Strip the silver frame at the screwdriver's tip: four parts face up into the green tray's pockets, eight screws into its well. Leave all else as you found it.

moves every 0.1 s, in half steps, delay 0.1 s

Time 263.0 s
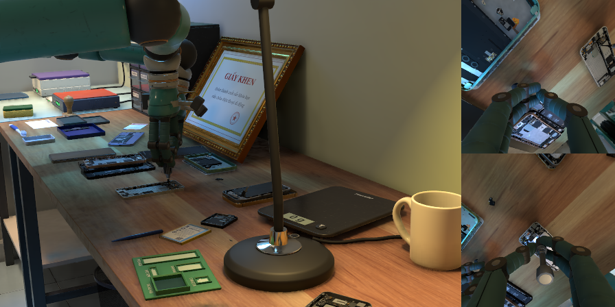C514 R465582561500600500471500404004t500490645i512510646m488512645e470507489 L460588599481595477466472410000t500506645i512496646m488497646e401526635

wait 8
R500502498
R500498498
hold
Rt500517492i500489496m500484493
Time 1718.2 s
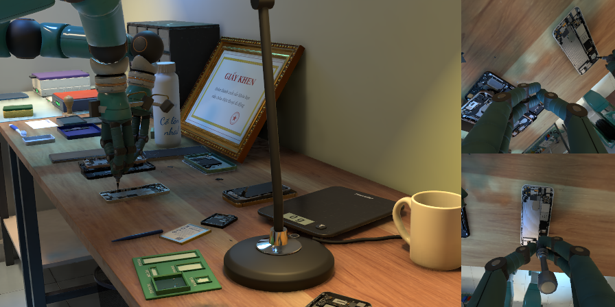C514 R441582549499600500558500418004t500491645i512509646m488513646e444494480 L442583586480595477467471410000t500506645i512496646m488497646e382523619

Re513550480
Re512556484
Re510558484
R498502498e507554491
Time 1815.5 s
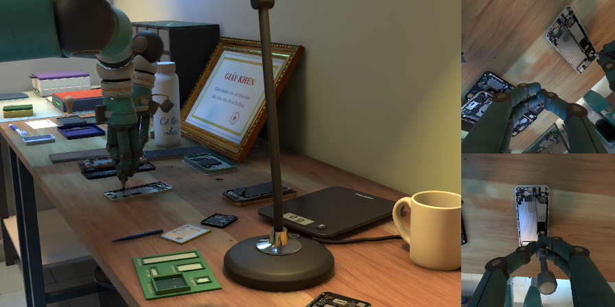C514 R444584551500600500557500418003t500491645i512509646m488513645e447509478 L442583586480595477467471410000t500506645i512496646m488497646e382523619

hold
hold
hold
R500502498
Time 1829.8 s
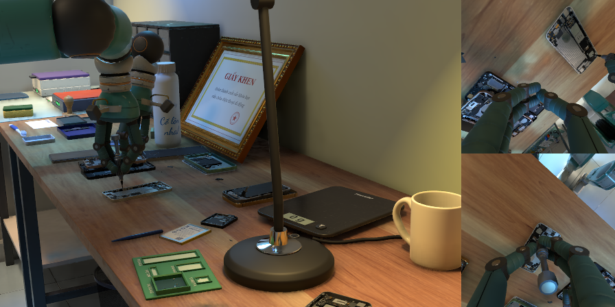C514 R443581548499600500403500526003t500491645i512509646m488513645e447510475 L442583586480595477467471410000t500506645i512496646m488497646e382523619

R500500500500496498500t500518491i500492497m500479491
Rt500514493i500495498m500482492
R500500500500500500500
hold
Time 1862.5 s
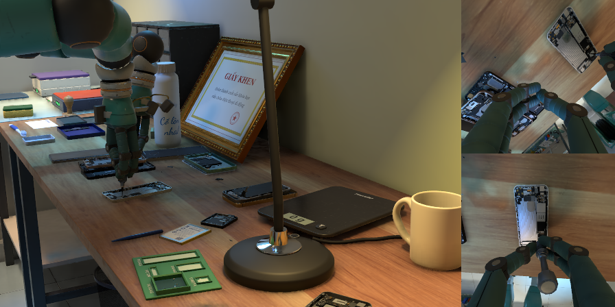C514 R443584550500600500557500418003t500491645i512508646m488513645e447507478 L442583586480595477467471410000t500506645i512496646m488497646e382523619

R500498500
hold
Rt500515492i500494497m500482492
R500500500t500514493i500495497m500483492
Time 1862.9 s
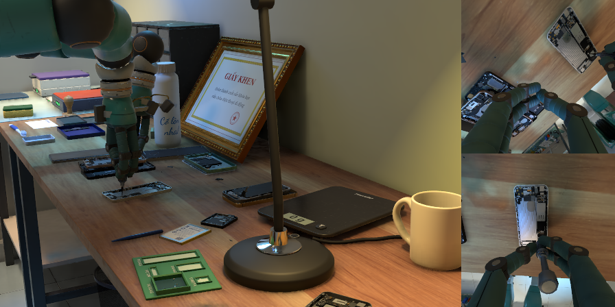C514 R443584550499600500557500418003t500491645i512509646m488513645e447507478 L443583586480595477467471410000t500506645i512496646m488497646e382523619

R500502500
R500504500
R500504500
hold
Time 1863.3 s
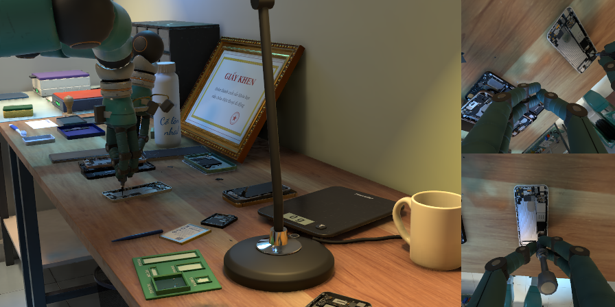C514 R443584550500600500557500418004t500490645i512509646m488513645e447507478 L443583586480595477467471410000t500506645i512496646m488497646e382523619

Rt500517492i500493497m500481492
R500504500t500519491i500491497m500480491
Rt500521489i500489496m500478490
hold
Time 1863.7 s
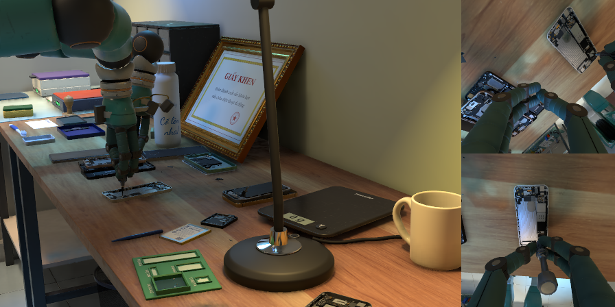C514 R443584550500600500557500418003t500491645i512509646m488513645e447507478 L442583586480595477467471410000t500506645i512496646m488497646e382523619

hold
hold
hold
hold
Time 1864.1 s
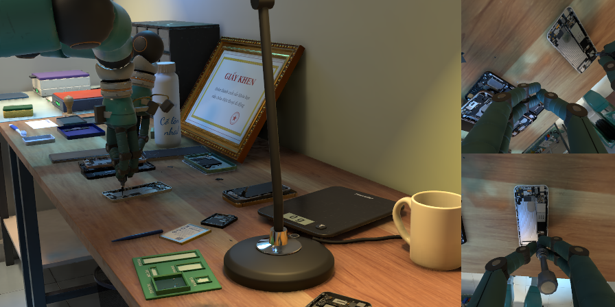C514 R443584550500600500557500418003t500491645i512509646m488513645e447507478 L442583586480595477467471410000t500506645i512496646m488497646e382523619

hold
hold
hold
hold
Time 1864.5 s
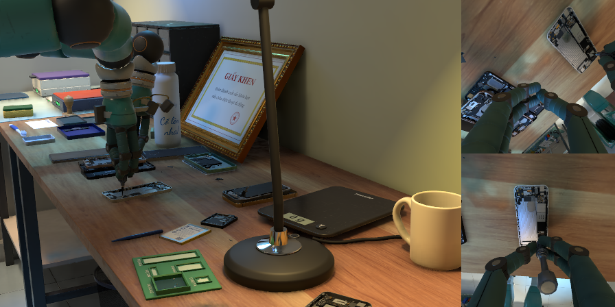C514 R443584550500600500557500418003t500491645i512509646m488513645e447507478 L442583586480595477467471410000t500506645i512496646m488497646e382523619

hold
R498504500500470500500
R498504500500438500500e500500500
R496504501500416500500
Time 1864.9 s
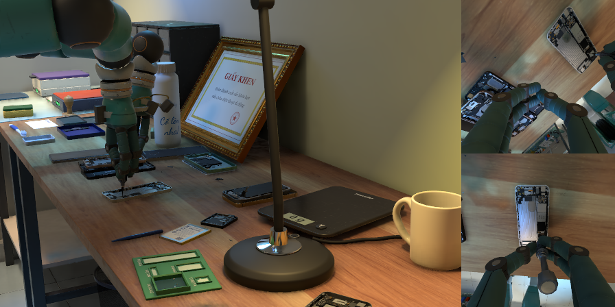C514 R443584550500600500568500427003t500491645i512509646m488513645e447507478 L442583586480595477467471410000t500506645i512496646m488497646e382523619

R496504501500404500500
R496504499500396500500e500502500
R496504499500394500500
R496504499500396500500
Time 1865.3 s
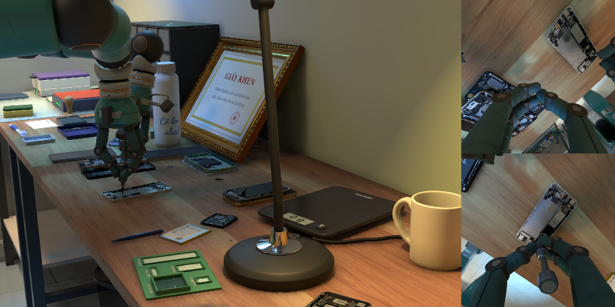C514 R442584550500600500598500479003t500491645i512509646m488513645e447507478 L442583586480595477467471410000t500506645i512496646m488497646e382523619

R495504497500396500500
R497504496500396500500e500500500
R499504496498402500500
R500504498498438500500
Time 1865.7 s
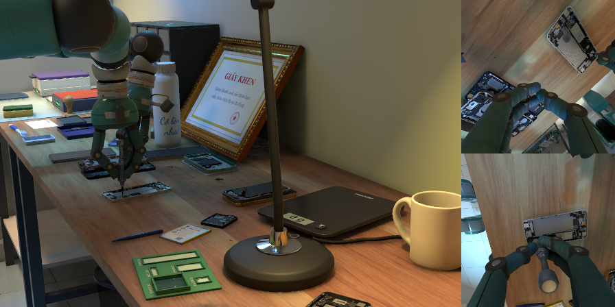C514 R442584549500600500581500559003t500491645i512509646m488513645e447508477 L443583586480595477467471410000t500506645i512496646m488497646e382523619

R500504498500476500500
hold
hold
R500504500
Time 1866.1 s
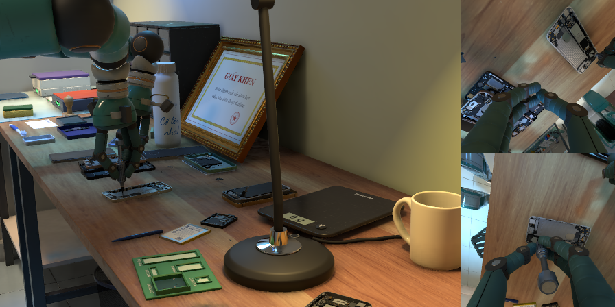C514 R442585549500600500568500573003t500491645i512509646m488513645e447508477 L442583586480595477467471410000t500506645i512496646m488497646e382523619

hold
hold
hold
hold
hold
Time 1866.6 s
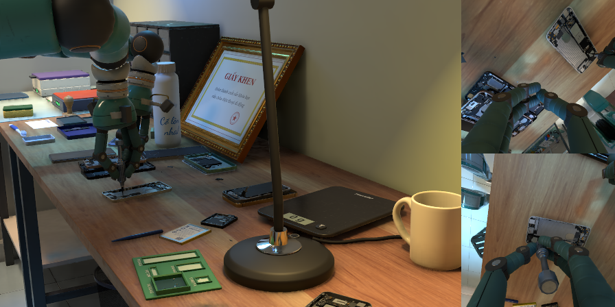C514 R442585549500600500568500573003t500491645i512509646m488513645e447508477 L442583586480595477467471410000t500506645i512496646m488497646e382523619

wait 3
R500500500
R500498500
R500498500
Rt500515492i500494497m500482492
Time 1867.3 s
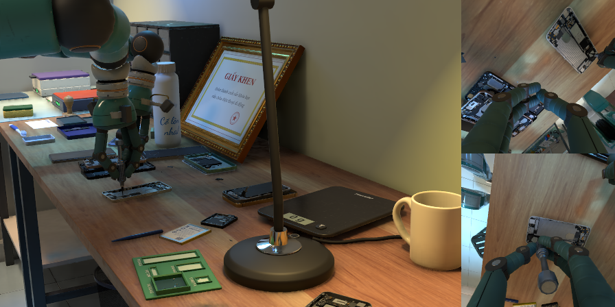C514 R442584549500600500568500573003t500491645i512509646m488513645e447508477 L443583586480595477467471410000t500506645i512496646m488497646e382523619

R500500498t500514493m500483492
R500502498
R500504500m500483493
R500504500
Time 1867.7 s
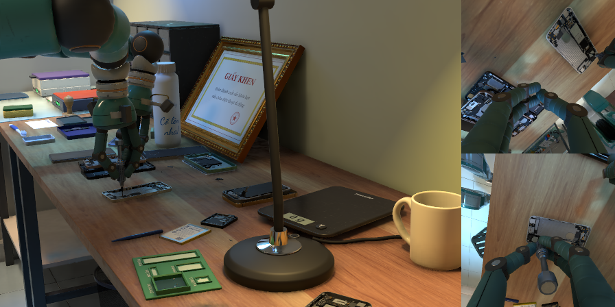C514 R442584549500600500568500573004t500490645i512509646m488513645e447508477 L443583586480595477467471410000t500506645i512496646m488497646e382523619

R500504500
Rt500517492i500493497m500481492
Rt500519490i500491496m500480491
Rt500521489i500489495m500478490
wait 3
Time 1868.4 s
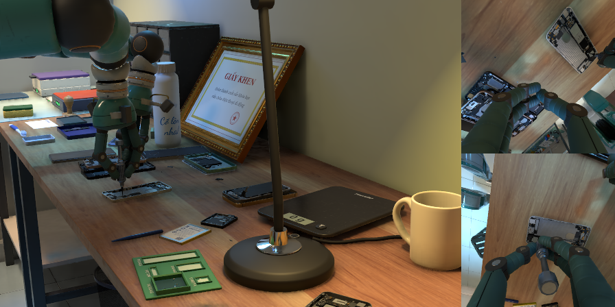C514 R442585549500600500568500573003t500491645i512509646m488513645e447508477 L442583586480595477467471410000t500506645i512496646m488497646e382523619

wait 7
R500500500
R500494500
Rt500518491i500491497m500480491
Rt500514493i500495498m500483493
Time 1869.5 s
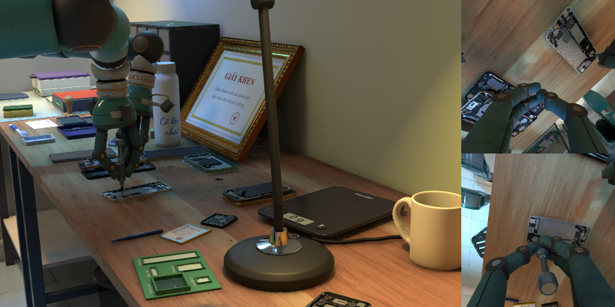C514 R442584549500600500568500573003t500491645i512509646m488513646e447508477 L443583586480595477467471410000t500506645i512496646m488497646e382523619

hold
R500500502
hold
R498502502
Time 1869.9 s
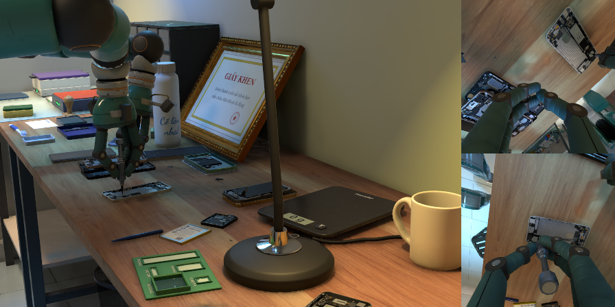C514 R442584549500600500568500573004t500491645i512509646m488513646e447508477 L443583586480595477467471410000t500506645i512496646m488497646e382523619

R498504500
R500506500
hold
R500506500t500515493i500493497m500482492
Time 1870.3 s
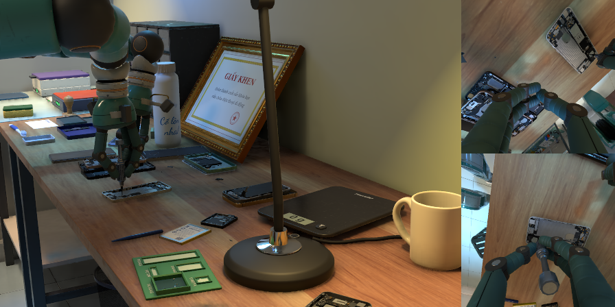C514 R441584549500600500568500573004t500491645i512509646m488513646e447508477 L442583586480595477467471410000t500506645i512496646m488497646e382523619

Rt500517491i500491496m500480491
Rt500519490i500490496m500478490
Rt500520489i500489495
Rm500478489
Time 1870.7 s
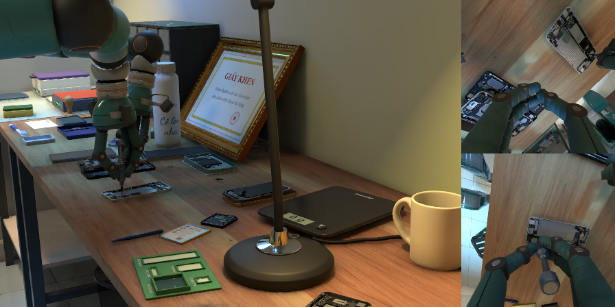C514 R441584550500600500568500573003t500491645i512509646m488513646e447508477 L442583586480595477467471410000t500506645i512496646m488497646e382523619

hold
hold
hold
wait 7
R500500498
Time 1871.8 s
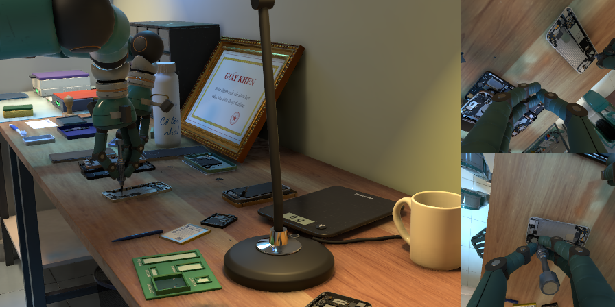C514 R441584550500600500568500573003t500491645i512509646m488513645e447508477 L442583586480595477467471410000t500506645i512496646m488497646e382523619

R500498498
R502498500
Rt500515493i500494498m500482492
R500500500t500514493i500495498
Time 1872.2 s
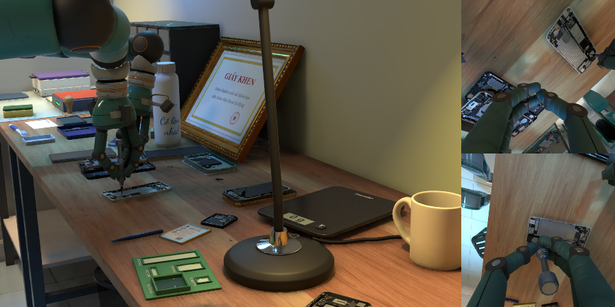C514 R442584549500600500568500573003t500491645i512509646m488513645e447508477 L443583586480595477467471410000t500506645i512496646m488497646e382523619

R500502500
R500504500t500514493m500483493
R500504500
R500504500
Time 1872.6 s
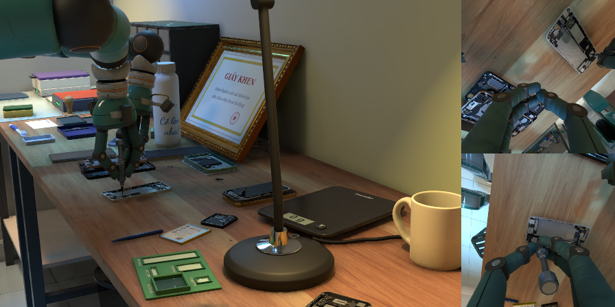C514 R442584549500600500568500573004t500490645i512509646m488513645e447508477 L443583586480595477467471410000t500506645i512496646m488497646e382523619

Rt500517492i500493497m500481492
Rt500519490i500491496m500479490
Rt500521489i500489495m500478489
hold
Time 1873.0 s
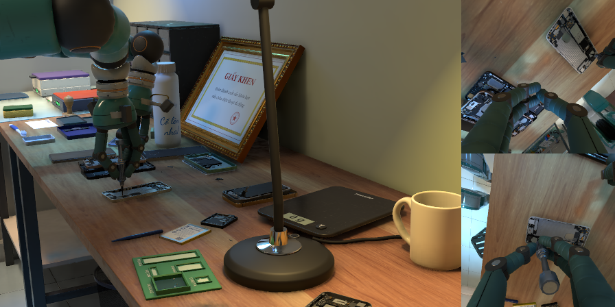C514 R442584549500600500568500573003t500491645i512509646m488513645e447508477 L442583586480595477467471410000t500506645i512496646m488497646e382523619

hold
hold
hold
hold
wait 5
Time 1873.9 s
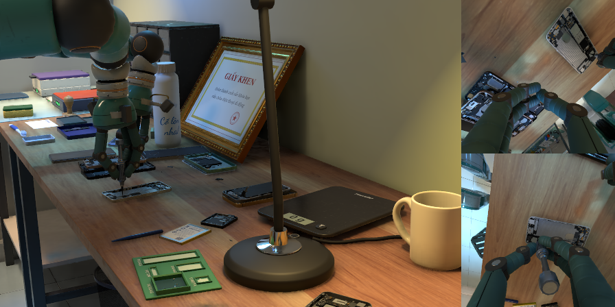C514 R442584549500600500568500573003t500491645i512509646m488513645e447508477 L442583586480595477467471410000t500506645i512496646m488497646e382523619

R500504498500470500500
R500504498500438500500
R499504496498414500500e500498500
R501504496498402500500
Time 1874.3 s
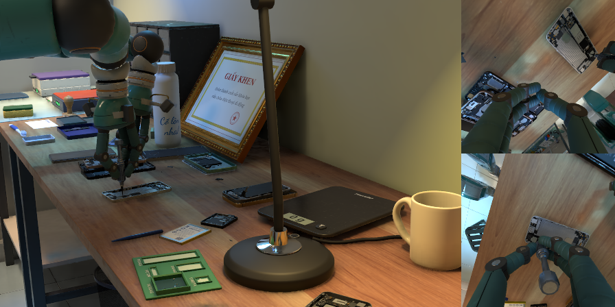C514 R442584549500600500551500586003t500491645i512509646m488513645e447509477 L442583586480595477467471410000t500506645i512496646m488497646e382523619

R501504496500396502500
R501504496500396502500
R504504497498394500500e500500500
R504504497498394500500
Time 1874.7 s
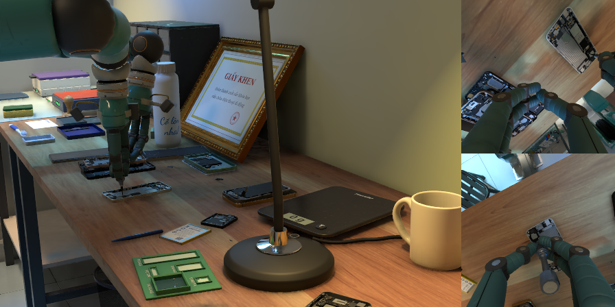C514 R442584548500600500471500596003t500491645i512509646m488513645e447509476 L443583586480595477467471410000t500506645i512496646m488497646e382523619

R502504498500394500500
R504504497500402500500
R502504500500438500500
R500504500500476500500
